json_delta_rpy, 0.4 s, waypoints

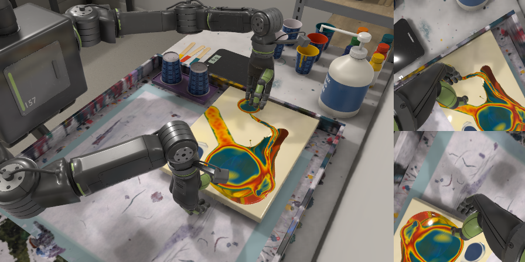R 590 36 45, 16 72 -68, -4 -68 -73, 45, tips 15 17 124, 21 77 125, 4 77 125, -12 77 121, -27 79 110. L 562 345 99, 14 -70 -70, 5 -70 71, 45, tips 15 -17 124, 21 -77 125, 4 -77 125, -12 -78 122, -27 -80 109. Base. Camera 825 -416 738, -38 62 -69, 84 54 2

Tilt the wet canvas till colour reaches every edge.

{"right": {"position": {"x": 1.1, "y": 24.4, "z": -8.0}, "rotation": {"roll": -0.2, "pitch": 0.0, "yaw": -0.1}, "grip": 0.46, "thumb": {"thumb_x": 0.0, "thumb_y": 2.5, "thumb_z": 0.0}, "index": {"index_x": 0.0, "index_y": -2.0, "index_z": 0.0}, "middle": {"middle_x": 0.0, "middle_y": -2.5, "middle_z": 0.0}, "ring": {"ring_x": 0.0, "ring_y": -2.5, "ring_z": 0.0}, "little": {"little_x": 0.0, "little_y": -1.4, "little_z": 0.0}}, "left": {"position": {"x": 0.2, "y": -0.2, "z": -0.1}, "thumb": {"thumb_x": 0.0, "thumb_y": 0.1, "thumb_z": 0.1}, "index": {"index_x": 0.0, "index_y": -0.3, "index_z": 0.0}, "middle": {"middle_x": 0.0, "middle_y": 0.2, "middle_z": 0.5}, "ring": {"ring_x": 0.0, "ring_y": 0.2, "ring_z": 0.0}}, "base": {"forward": 0.1, "left": 0.6, "turn_left": 0.0}}
